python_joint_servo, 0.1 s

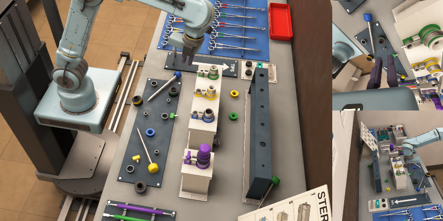R joints -2 17 -2 89 -28 94 76, 520 4 167, -9 -1 -100, 97 -24 -9, 12. Torso joints 413. Base. Camera 606 -826 917, -12 62 -77, 98 19 0
arm.servo_j([-0.041, 0.302, -0.038, 1.558, -0.491, 1.645, 1.326])
arm.gripper.move(0.012)
torso.move(0.413)
base.move(0.000, 0.000, 0.000)

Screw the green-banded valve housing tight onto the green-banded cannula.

arm.servo_j([-0.006, 0.263, 0.019, 1.656, -0.468, 1.533, 1.032])
arm.gripper.move(0.049)
